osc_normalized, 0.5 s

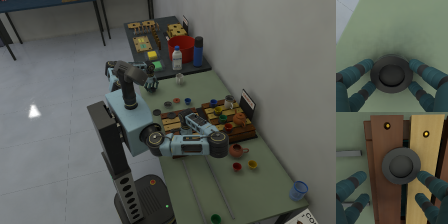R 311 -112 934, 0 0 -100, 31 95 0, 69, tips 19 -43 131, 19 42 131, -19 43 131, -19 -42 131. L 412 537 865, 0 0 -100, 94 34 0, 47, tips 19 30 131, 19 -33 131, -19 -31 131, -19 33 131. Base. Camera -203 -870 2072, 34 63 -70, 86 -51 -4

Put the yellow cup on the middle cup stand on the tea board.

[0.442, -0.535, 0.017, 0.000, 0.000, 0.000, -0.24, 0.000, 0.000, 0.000, 0.000, 0.000, 0.000, 0.000, 0.000, 0.000, 0.000, 0.000, 0.000, -0.052, -0.329, 0.480, 0.000, 0.000, 0.000, 0.42, 0.000, 0.000, 0.000, 0.000, 0.000, 0.000, 0.000, 0.000, 0.000, 0.000, 0.000, 0.000, 0.000, 0.000, 0.000]
